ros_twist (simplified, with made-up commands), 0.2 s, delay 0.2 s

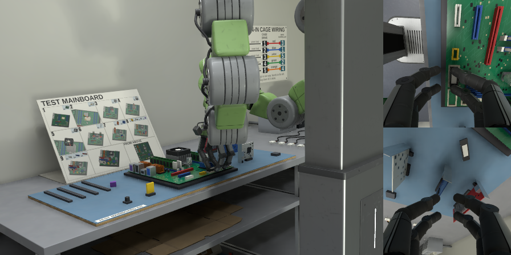R 507 -238 975, 19 -34 -92, 87 49 0, 22, tips 18 -19 147, 18 19 147, -18 19 146, -18 -19 147. L 347 -32 908, 2 -1 -100, 100 1 2, 17, tips 18 14 144, 18 -19 147, -18 -19 147, -18 14 144. Base. Camera -613 968 1258, 72 -68 -16, -69 -72 -4

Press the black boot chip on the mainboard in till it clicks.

right_twist: {linear: {x: 0.000, y: 0.000, z: 0.000}, angular: {x: 0.00, y: 0.00, z: 0.00}}
right_gripper: {position: 0.022}
right_thumb: {thumb_x: 0.000, thumb_y: 0.000, thumb_z: 0.000}
right_index: {index_x: 0.000, index_y: 0.000, index_z: 0.000}
right_middle: {middle_x: 0.000, middle_y: 0.000, middle_z: 0.000}
right_ring: {ring_x: 0.000, ring_y: 0.000, ring_z: 0.000}
left_twist: {linear: {x: -0.006, y: -0.003, z: 0.018}, angular: {x: 0.00, y: 0.00, z: 0.00}}
left_gripper: {position: 0.033}
left_thumb: {thumb_x: 0.000, thumb_y: 0.031, thumb_z: 0.001}
left_index: {index_x: 0.000, index_y: -0.015, index_z: -0.005}
left_middle: {middle_x: 0.000, middle_y: -0.017, middle_z: 0.000}
left_ring: {ring_x: 0.000, ring_y: 0.035, ring_z: 0.002}
cmd_vel: {linear: {x: 0.000, y: 0.000}, angular: {z: 0.00}}
